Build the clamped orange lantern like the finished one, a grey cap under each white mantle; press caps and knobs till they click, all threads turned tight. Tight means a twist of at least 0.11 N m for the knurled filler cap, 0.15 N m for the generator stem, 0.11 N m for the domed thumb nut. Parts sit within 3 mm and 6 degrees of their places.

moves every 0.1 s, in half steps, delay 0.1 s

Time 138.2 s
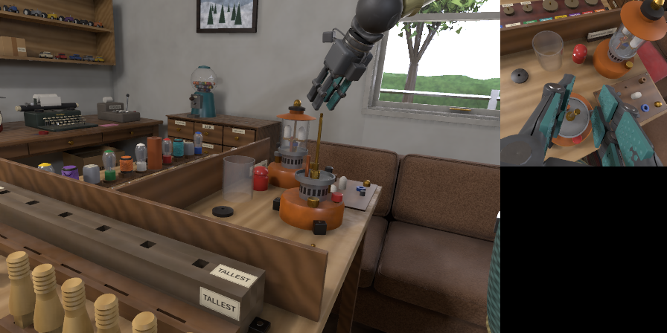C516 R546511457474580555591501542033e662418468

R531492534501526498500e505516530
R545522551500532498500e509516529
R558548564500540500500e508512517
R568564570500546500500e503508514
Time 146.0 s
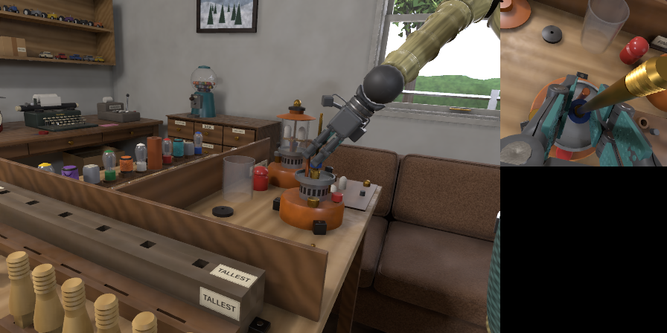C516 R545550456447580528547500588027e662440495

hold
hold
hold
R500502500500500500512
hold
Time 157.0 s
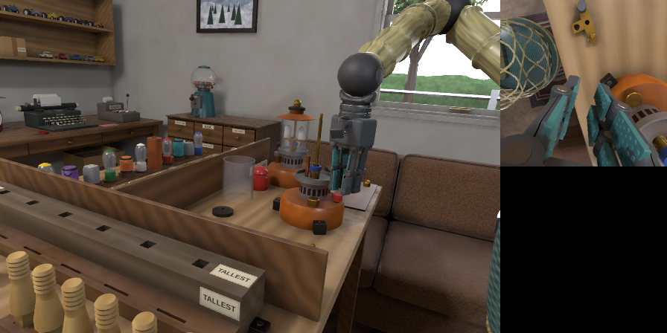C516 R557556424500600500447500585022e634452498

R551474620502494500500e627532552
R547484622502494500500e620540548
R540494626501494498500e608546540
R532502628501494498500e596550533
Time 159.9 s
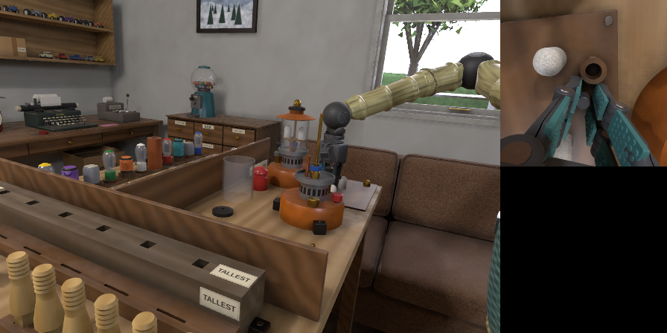C516 R569587505501600501436500577012e680489524

hold
hold
R500470500e512498499
R501442498
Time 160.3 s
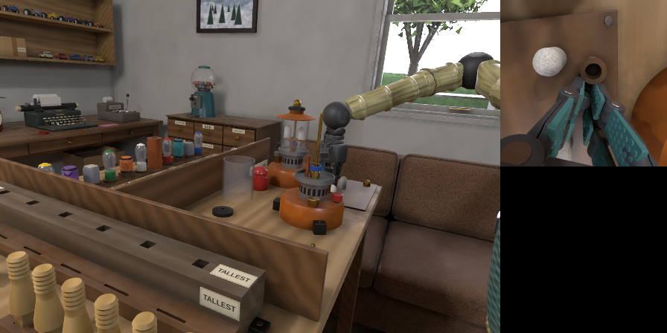C516 R569587505501600501436500577011e680489524

R506422482500502500500
R510418463e522466487
R514418437500504500500e517466486
R517426414e508460484
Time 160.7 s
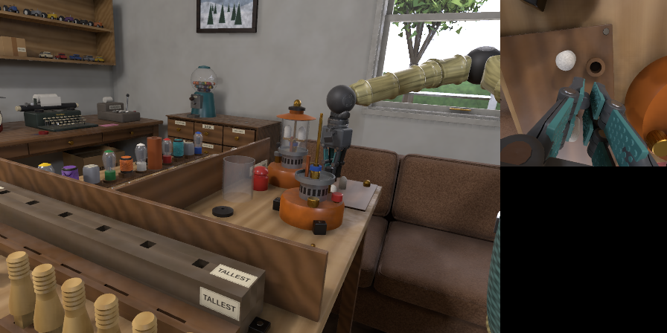C516 R570572502500600501437499577011e684484522

R513434398500504498500e494456483
R505446390500506498500
R495460384498506499500
R491468381498506499500e448452479
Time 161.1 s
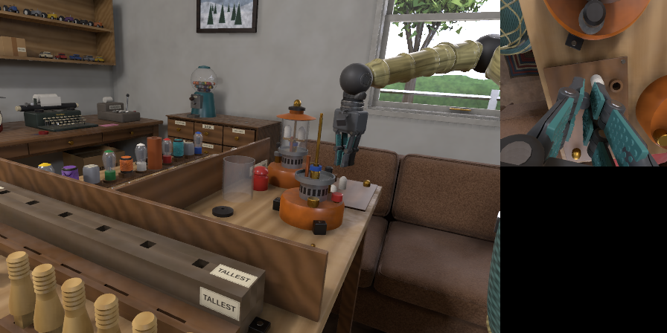C516 R573558482500600502440498580011e684474518

R482478379498506499500e433454477
R472490379498506500500e418454474
R464500381498506500500e402456469
R458508382498506500500e391460466
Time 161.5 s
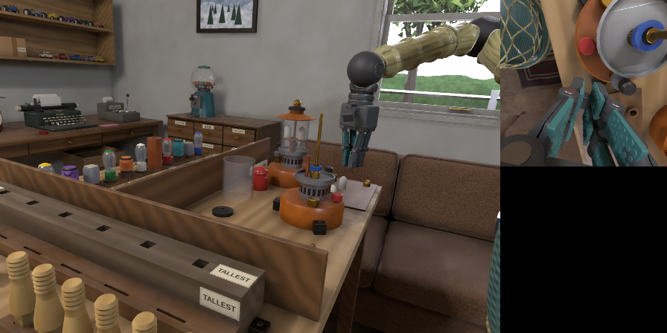C516 R570553456501600502443499582011e670463513

R451520386498506500500e382468460
R444530392498504500500e376476455
R437542400498504500500e372488452
R435550406498506500500e371496450
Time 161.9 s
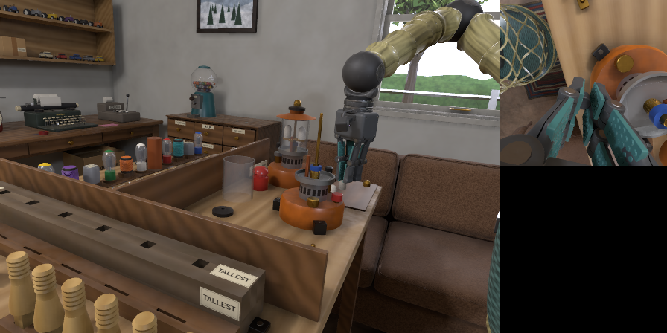C516 R560556432501600502446499584011e645455504

R431560416e373508450
R431568426499504502500e380520452
R437576441499504502500e394530459
R449574459e412534467
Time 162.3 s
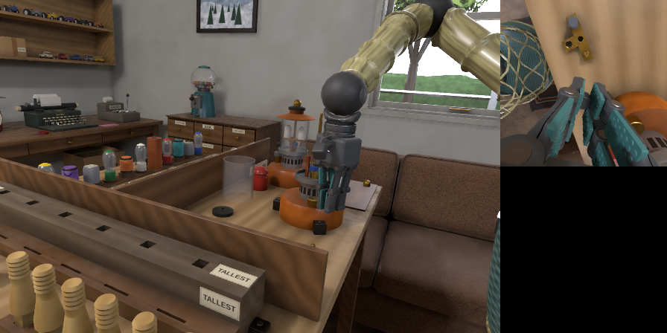C516 R546568414501600501449500586011e617456493

R470558476e444528482
R488536491e473518492
R497516497
hold
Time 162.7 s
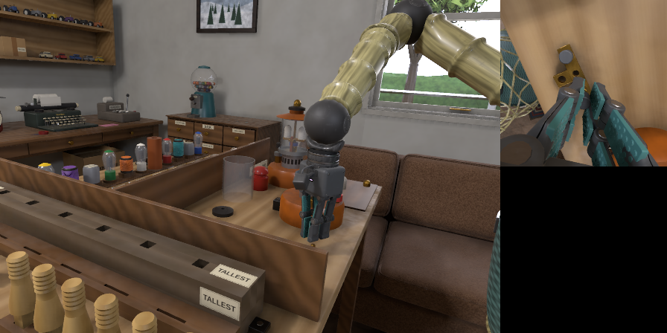C516 R539580408501600501450500587011e605462488

hold
hold
R500506500
R500512500500502500500
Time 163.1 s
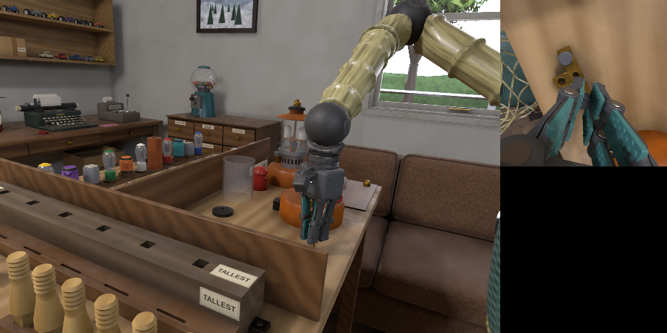C516 R539581408501600501450500587011e604462488

R498516500
R500516500
R500518500
R500524500
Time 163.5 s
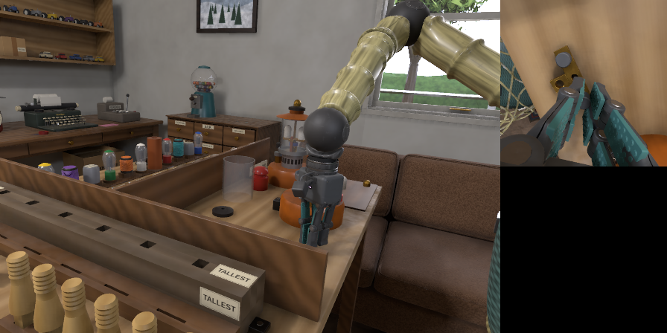C516 R539584408501600501451500587011e603463487

R500522498e488516503
R500520498
R500520500
hold
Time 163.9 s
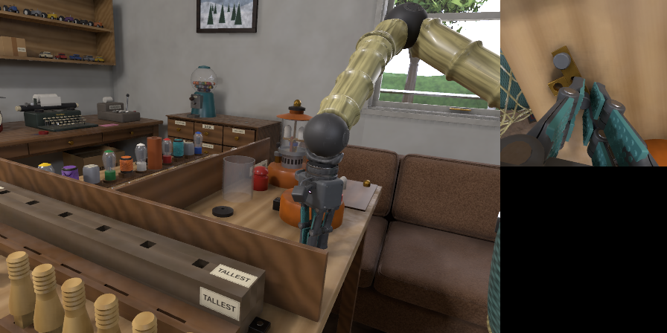C516 R538586408500600500451500587011e602465488

R500510500
R500502500
hold
R500500500
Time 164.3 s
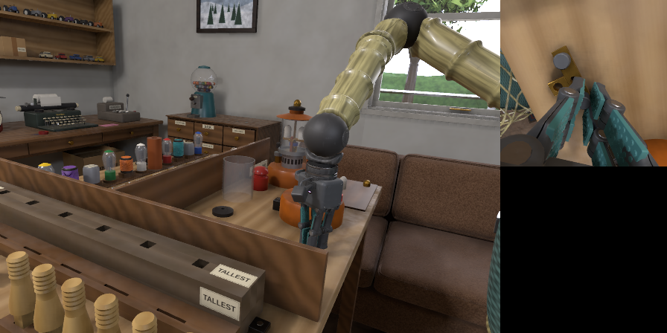C516 R538586408500600501451500587011e602464487

hold
hold
R500500500500500500511
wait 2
R500500498
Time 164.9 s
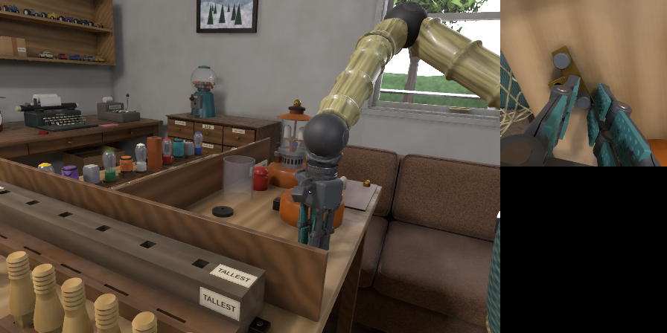C516 R538586408501600501451500587022e602464487

hold
hold
hold
R500476500500494500500
R500452500500488500500e522486507
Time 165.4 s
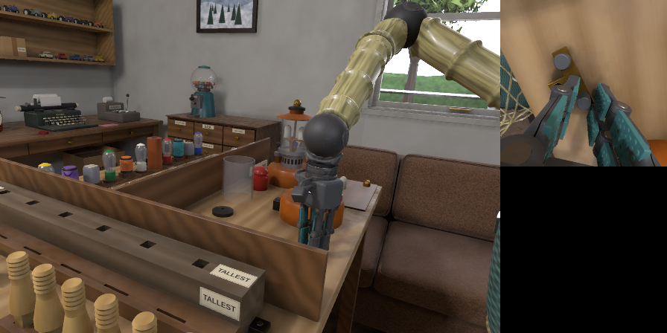C516 R538586408501600500451500587022e602464487

R500442498500476500500e523490511
R498448492500462498500e514496509
R490462474500450498500e493504497
R483478453500444500508e470514486
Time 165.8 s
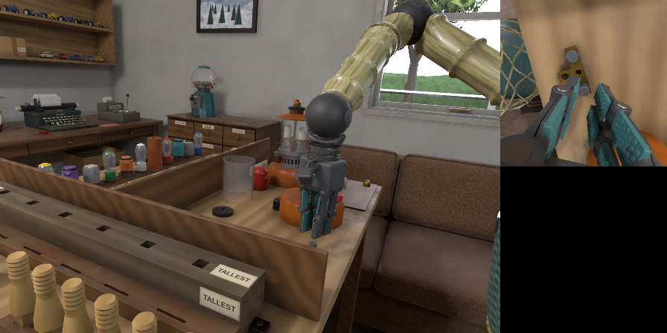C516 R538575408501600501436500577022e606462489

R479496437500440500500e451522476
R478510433500440500500e444528472
R485520452500456500500e454528480
R492524475500474500500
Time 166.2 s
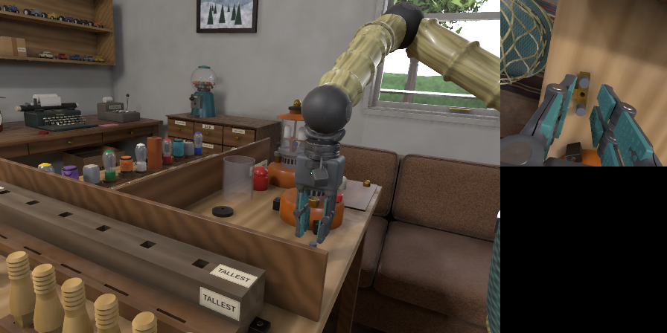C516 R534573396500600501409500543030e597466484

R496516493500488500500
R500506498
hold
hold
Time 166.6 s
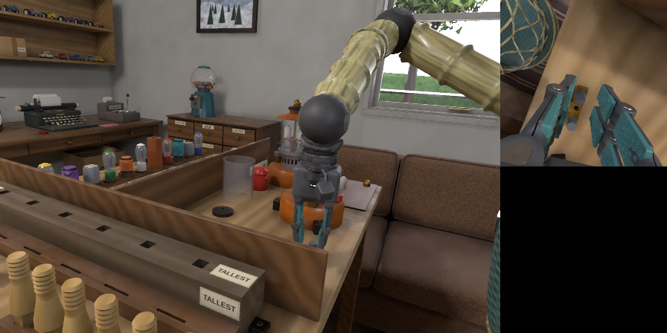C516 R533577393501600501405500531030e593469483

R500518500499502502500
R500536500
R502546500e484526500
R500544500
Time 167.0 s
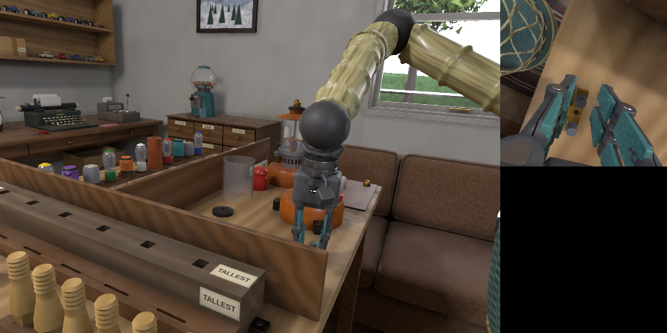C516 R533580393500600501405500532030e592470483

R500534500
R500522500
hold
R500504500
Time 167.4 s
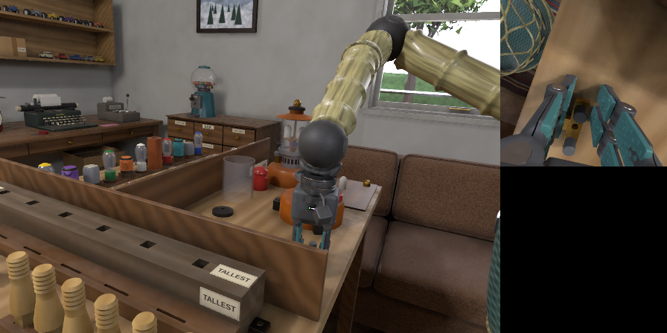C516 R533588392500600501405500532030e589474482

hold
R500500500500500500470
hold
hold
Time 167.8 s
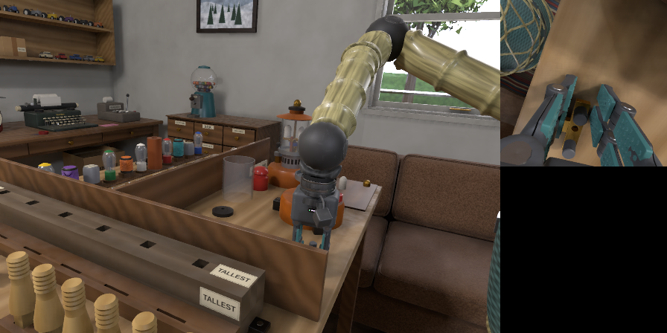C516 R533588393500600500405500532024e589474482

hold
hold
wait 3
R500466498500512500500e512482499
R500432502500530500500e529458499
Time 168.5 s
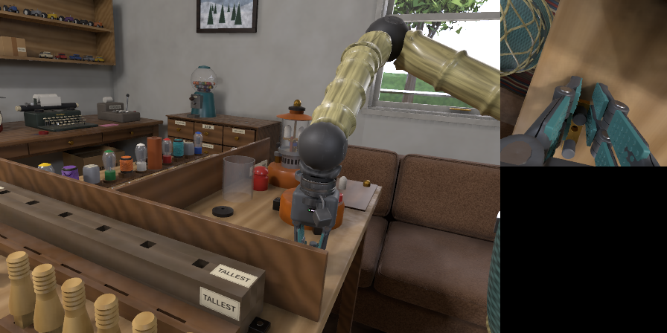C516 R533588393500600500405500532017e589474482

R504400518500554500500e552434502
R508386535500576500500e573420505
R512384551500592498500e586416507
R516392558500598498500e591418501
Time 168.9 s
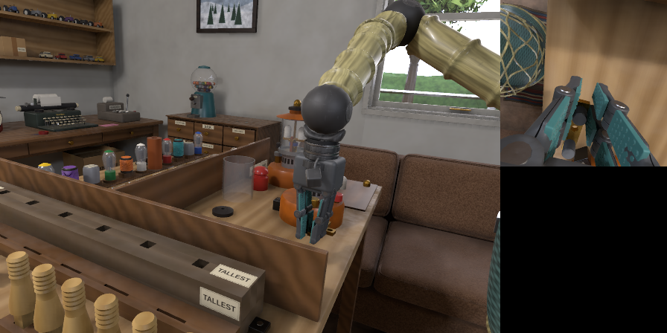C516 R534569396499600500424499565017e600461483

R515402564500602498500e594420496
R516412566501602498500e592426491
R516416568501602498500e589432487
R516420570501602498500e588434481
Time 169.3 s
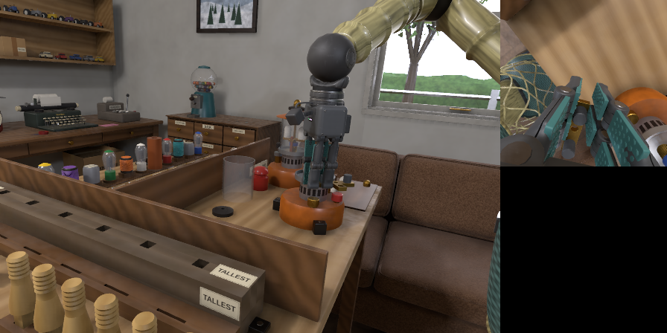C516 R537548410500600500488500599017e620444483

R516424570500602500500e587438476
R519428572502602500500e584442472
R520430575501602498500e581446467
R518430578500602498500e578450463
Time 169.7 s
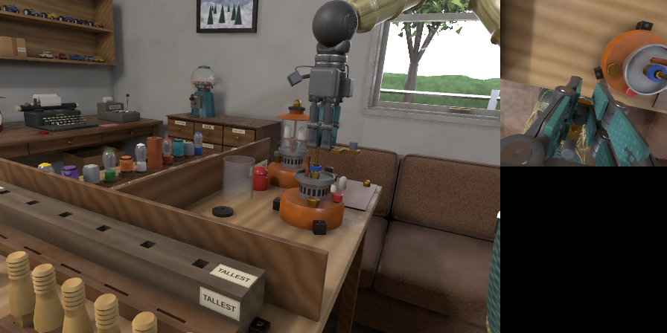C516 R541532425501600499560500580017e639431479

R520432584500602500500e575454462
R523434591502600500500e571458461
R526440601502596500500e565464462
R525452605502590500500e554472467
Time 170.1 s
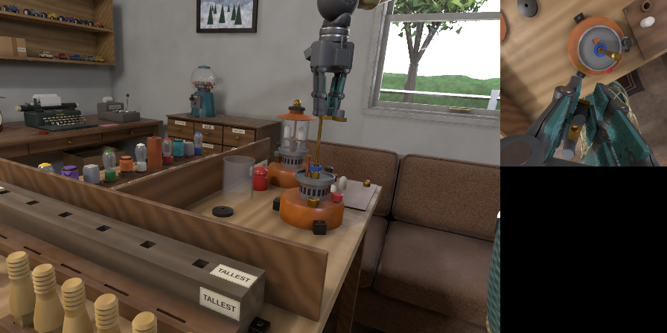C516 R545517443500600498599500516017e656422472

R522480593502572500500e536484479
R517506572501552498500
R510524541501532498500
R502528516502520500500
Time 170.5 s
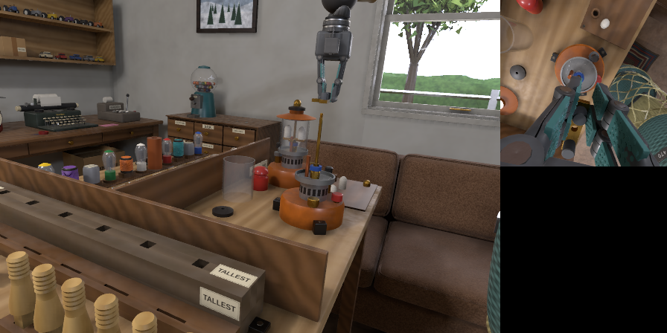C516 R550512463500600498592499462017e665418467

R501520504
R500508500500502500500
R500500500
hold
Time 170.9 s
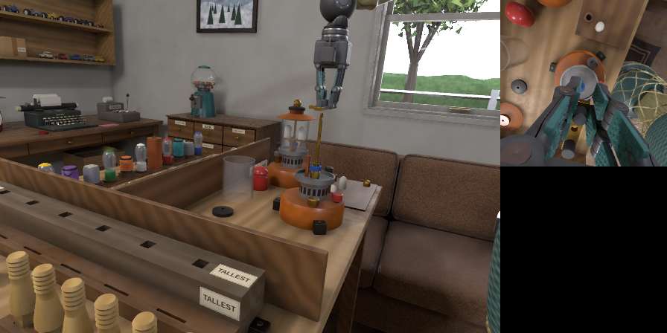C516 R551516465500600499588499453017e664417466

R500500498
R500506498
R500512498500500502500
R500514498
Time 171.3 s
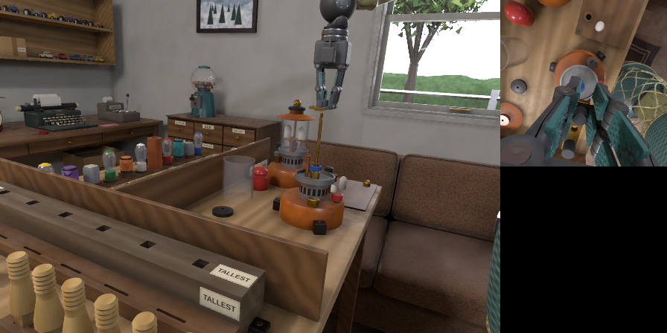C516 R551517465500600499588499453017e663417466

R500516500e496504507
R500532500e490508511
R500552500e482510512
R500572498e473512515
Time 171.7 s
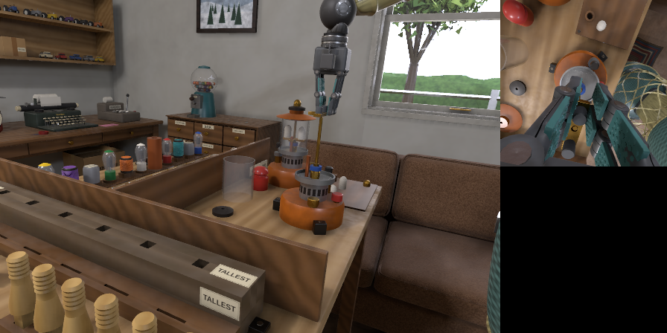C516 R551521465500600499588500453017e662418467

R500588500e462512513
R500590500e460514513
R500582500e462516513
R500562500e470514511
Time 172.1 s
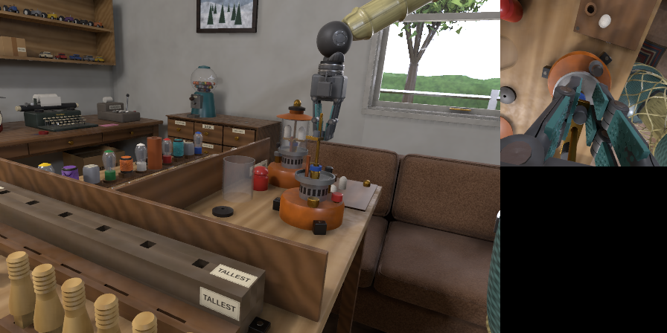C516 R551539465500600499588500453017e655421470

R500542500e479510507
R500526500e484506504
R500520500e488504503
R500510500e494502501
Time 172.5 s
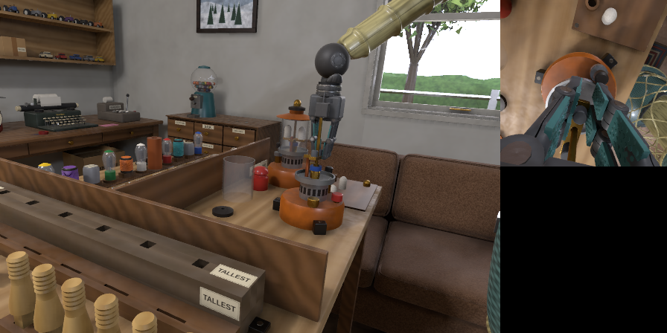C516 R551549465499600499588500453017e650423472

Re498502500
hold
hold
R500500500500500500510
hold
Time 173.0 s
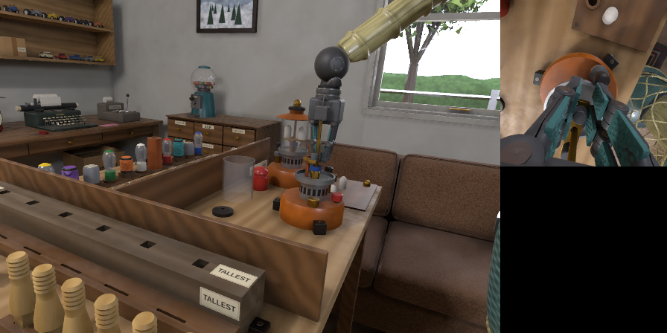C516 R551551465500600499588500453017e649423472

hold
hold
hold
hold
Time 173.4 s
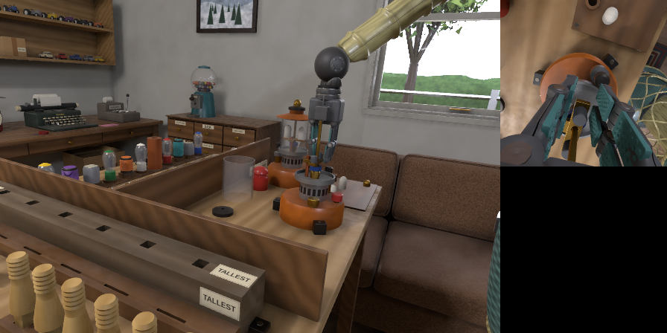C516 R551551465500600499588500453027e649423472

hold
R500476498
R502452500
R508442508e536490498
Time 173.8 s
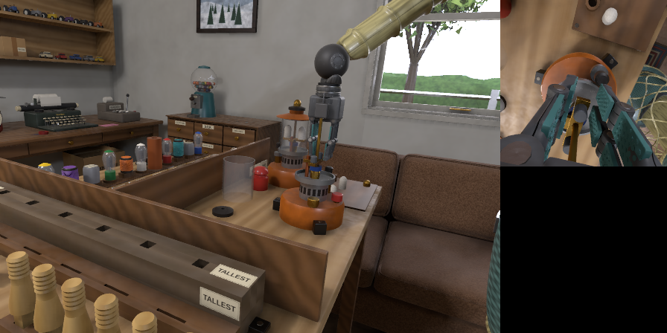C516 R551548465500600499588500453027e650423472

R513450520e541498507
R527472543500498500500e546506520
R539496563500496498500e550514529
R552516580500496500500e553522541
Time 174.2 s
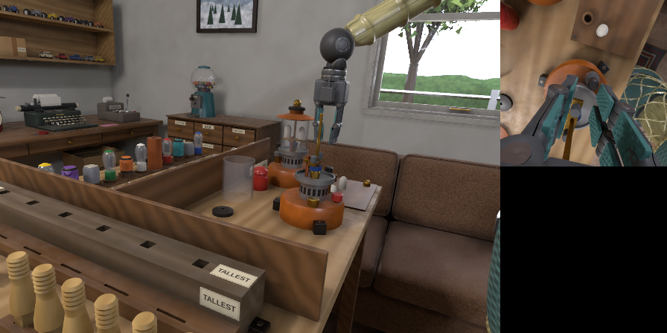C516 R555539472499600499589500454027e659422473

R558532591500494500500e554530547
R559542593500494500500e552534547
R558548591501494498509e548538546
R558550589501492498500e543538545
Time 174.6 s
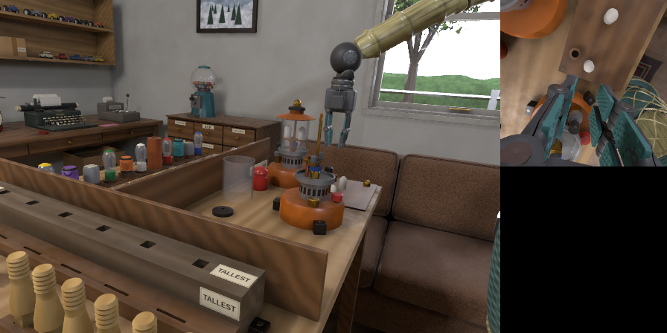C516 R567547491499600498591500458027e670428483

R558554589502492500500e543540543
R555562588502494500500e537542543
R552568582502494500500e530544540
R542572566e516540535
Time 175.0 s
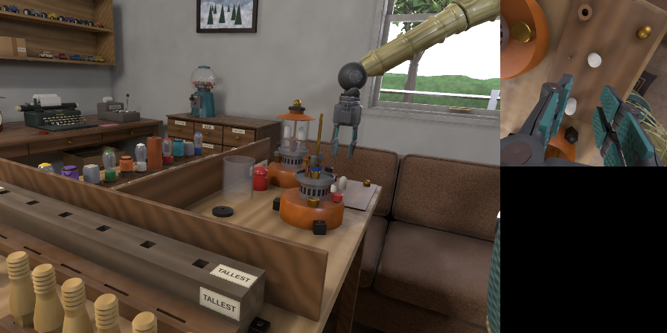C516 R579559510500600498593500463036e680438493

R532572548500496500500e503534532
R519554526e492522520
R507534511e490512511
R500514500e493504504
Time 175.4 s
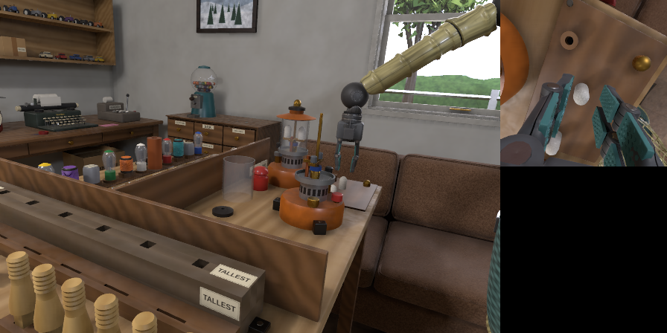C516 R585573519500600497594499465036e682445500

R500502498502500500500e496500501
hold
hold
R500524498
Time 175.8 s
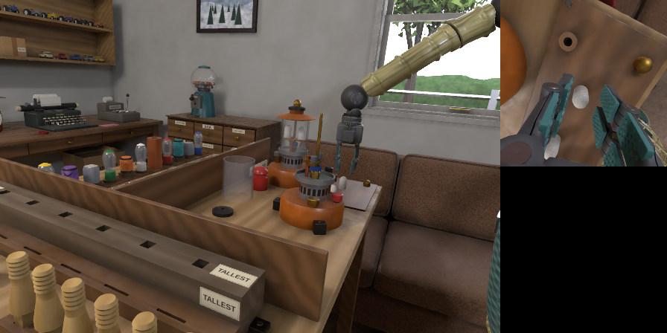C516 R585574519500600498594500465036e682446500

R500546498
R500548498e477516514
R498532500e484514512
R500516498e491508506
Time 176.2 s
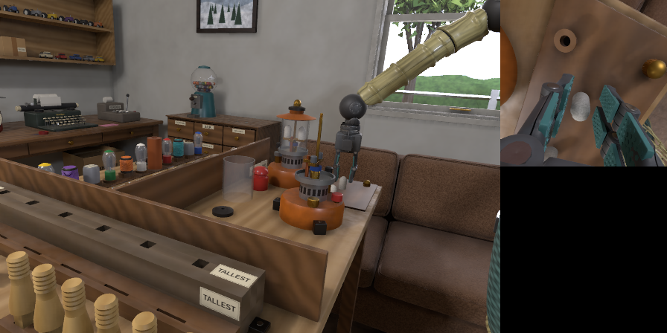C516 R585582519500600498594499465036e678448502

Re498502500
hold
R500498500500500500486
hold
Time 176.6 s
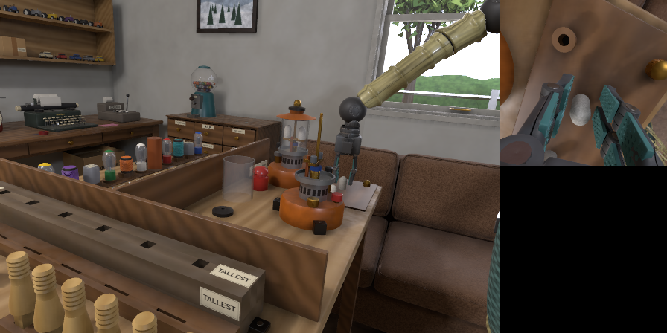C516 R585583519500600498594500465036e677449503

hold
R500500498
hold
hold
R500500500500500500497
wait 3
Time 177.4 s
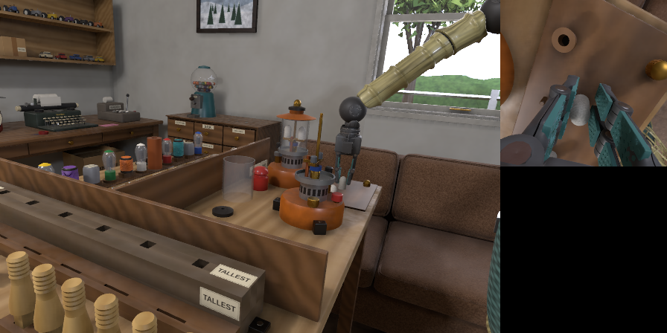C516 R585583519500600498594500465024e677449503

hold
R496470493
R490438484e515474478
R475412463e511464469
R462406441e497456462
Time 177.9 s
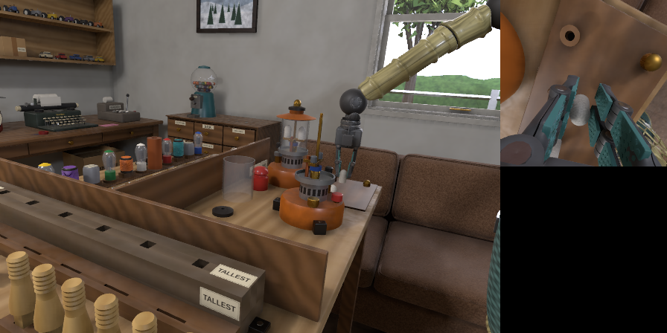C516 R584575517500600498594500465024e679446501

R450408426e484452457
R445416416e473454457
R443422413e469458456
R442426411e465460457
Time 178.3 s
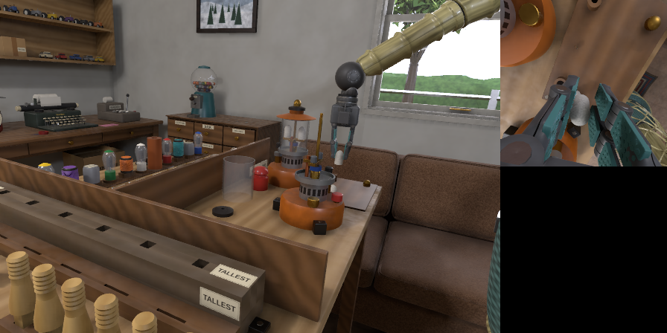C516 R573555501500600499594500465024e676436491

R440428409e461462456
R437430408e458464454
R437438406e455468455
R440450409e453472458
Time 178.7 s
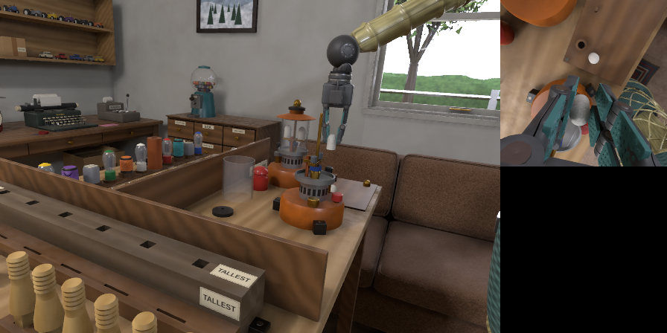C516 R560540481500600499594500465024e668427481

R449472424e455482467
R462496443e460492479
R478516468e469500491
R491526486e480504501
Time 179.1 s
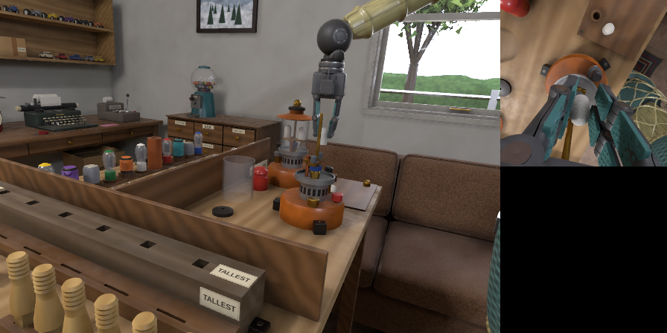C516 R551535466500600499594499465024e658422473

R497518497
R500506500
hold
hold
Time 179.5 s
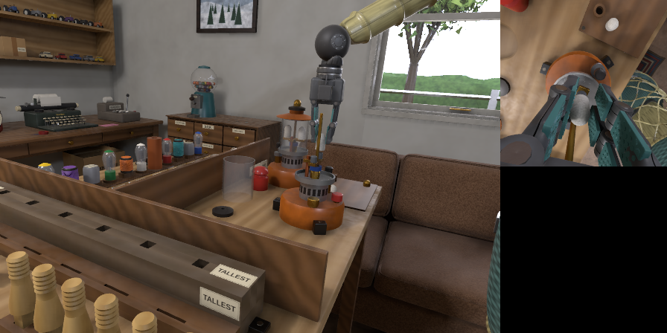C516 R550538465500600498594499465024e655423473

R500506500
R502510500
R502514500
R500514500
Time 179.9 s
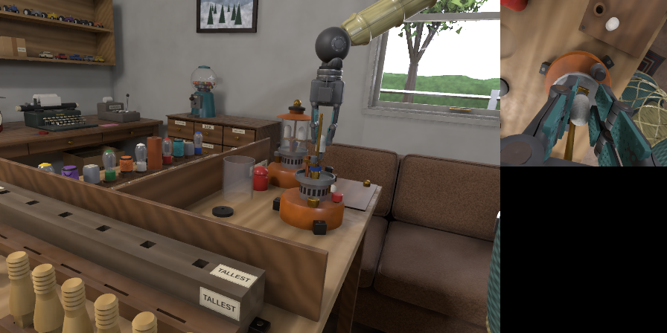C516 R550540465500600498594499465024e655423473

R500516500
R500516498
R500514498
R500510498
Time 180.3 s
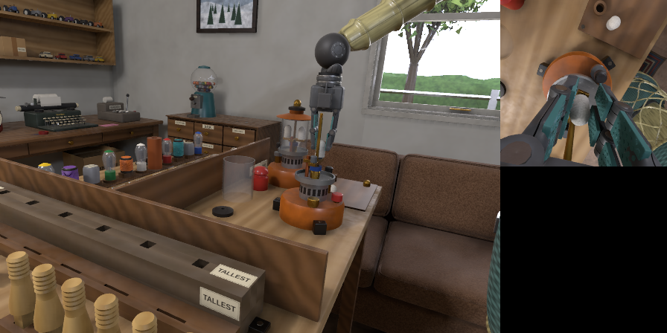C516 R550543465500600498594499465024e653423473

R500506500
hold
hold
hold
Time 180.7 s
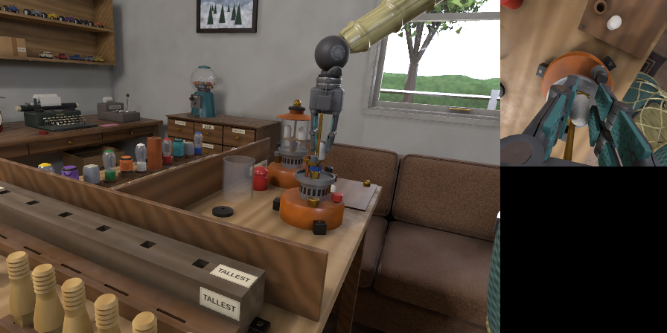C516 R550545466500600498594499465024e653424473

R500500498500500500510
hold
hold
hold
